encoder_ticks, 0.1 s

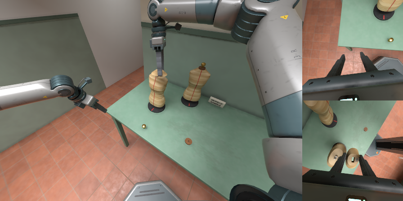R joints 116 15 -111 70 -56 98 157, 648 -107 371, -21 -8 -98, -93 31 17, 52. L joints 90 60 -97 122 -106 67 37, 582 273 167, 31 -17 -94, -48 -88 0, 62. Torso joints 698. Base. Camera 137 -6 665, 70 -6 -71, -9 -100 0
3368,2224,789,2844,1410,3166,3837,52,3075,2733,939,3437,839,2808,2467,62,698,0,0,2048

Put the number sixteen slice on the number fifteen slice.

3355,2175,741,2659,1455,3184,3914,50,3075,2732,939,3435,839,2807,2466,62,698,0,0,2048
